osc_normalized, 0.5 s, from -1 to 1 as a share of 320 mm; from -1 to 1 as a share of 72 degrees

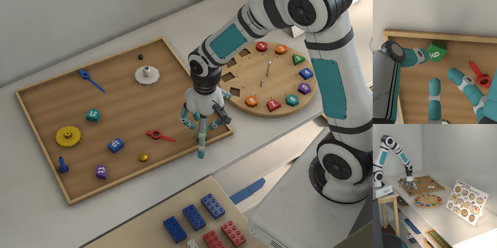R 465 -15 71, 0 0 -100, 95 32 0, 36, tips 0 -26 146, 110 -36 131, 16 21 146, -15 21 146, -111 -36 131. Base. Camera -101 772 1316, 38 -48 -79, -77 -64 2

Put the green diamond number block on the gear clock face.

[0.000, 0.001, -0.023, 0.000, 0.000, 0.000, 0.59, 0.000, 0.009, -0.003, 0.000, 0.000, 0.000, -0.004, -0.004, -0.003, 0.005, -0.009, -0.003, 0.002, 0.001, 0.005, 0.000, 0.000, 0.000]
